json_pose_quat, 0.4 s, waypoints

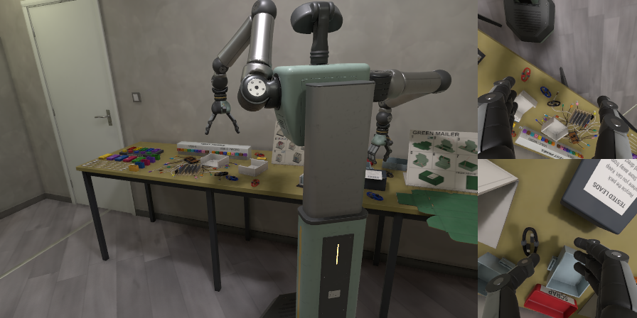R 398 -526 106, 0 1 -100, -1 100 1, 54, tips 0 -38 145, 23 35 147, 0 34 146, -23 34 146. L 403 328 337, 0 1 -100, 0 100 1, 126, tips 0 76 145, 23 -74 147, 0 -74 147, -23 -74 147. Base. Camera -979 451 659, 94 -13 -32, -16 -99 -4
{"right": {"position": [0.398, -0.526, 0.106], "rotation": [0.002, 0.007, -1.000, -0.004], "gripper": 0.054, "thumb": [0.000, -0.038, 0.145], "index": [0.023, 0.035, 0.147], "middle": [0.000, 0.034, 0.146], "ring": [-0.023, 0.034, 0.146]}, "left": {"position": [0.403, 0.328, 0.337], "rotation": [0.002, -0.002, 1.000, 0.003], "gripper": 0.126, "thumb": [0.000, 0.076, 0.145], "index": [0.023, -0.074, 0.147], "middle": [0.000, -0.074, 0.147], "ring": [-0.023, -0.074, 0.147]}, "base": [0.000, 0.000, 0.000]}

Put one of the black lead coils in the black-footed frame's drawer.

{"right": {"position": [0.406, -0.610, 0.061], "rotation": [0.003, -0.088, -0.996, 0.001], "gripper": 0.057, "index": [0.023, 0.037, 0.147], "middle": [0.000, 0.036, 0.147], "ring": [-0.023, 0.037, 0.147]}, "left": {"position": [0.402, 0.328, 0.337], "rotation": [0.002, -0.002, 1.000, 0.002]}}
